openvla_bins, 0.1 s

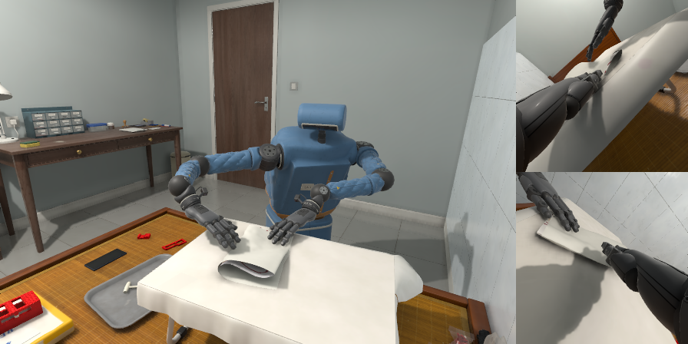R -134 226 888, 17 98 11, 73 -5 -68, 22, tips 58 103 74, 33 139 101, 6 145 109, -22 146 95. L 106 250 986, -24 97 2, 63 14 76, 28, tips 58 -103 74, 33 -142 97, 6 -153 101, -22 -144 97. Camera 732, 1 -96 -28

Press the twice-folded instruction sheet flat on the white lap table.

125 133 116 128 128 128 73 128 128 128 128 128 128 128 129 127 128 128 128 128 128 128 128 128 128 35 128 128 128 128 128 128 128 128 128 128 128 128
